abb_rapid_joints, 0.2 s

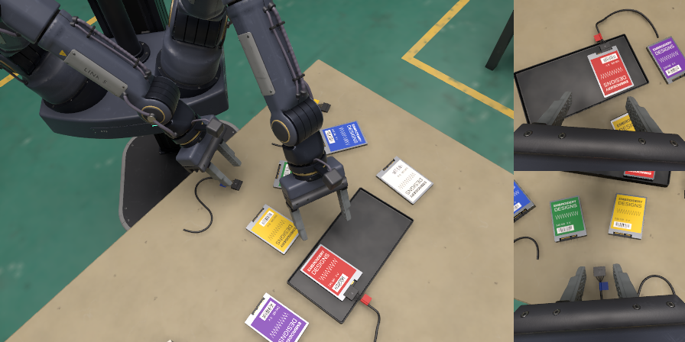R joints -50 53 2 101 -34 13 19, 369 230 62, 24 46 -86, 89 -46 0, 41. L joints -8 29 -38 107 15 11 -21, 518 405 74, 49 16 -86, 31 -95 0, 83. Torso joints 445. Camera 859 308 878, -51 -2 -86, 10 99 -8
T_ROB_R: MoveAbsJ [-50.1,53.2,2.1,100.5,-34.3,13.4,18.5], vmax, fine, tool0;
T_ROB_R: g_MoveTo 41.0;
T_ROB_L: MoveAbsJ [-7.7,28.7,-37.8,106.7,14.6,10.6,-21.0], vmax, fine, tool0;
T_ROB_L: g_MoveTo 83.0;
Set_torso [445.0];

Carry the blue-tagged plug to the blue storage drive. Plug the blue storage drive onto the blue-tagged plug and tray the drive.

T_ROB_L: MoveAbsJ [10.2,22.2,-21.4,108.7,12.9,12.2,-36.3], vmax, fine, tool0;
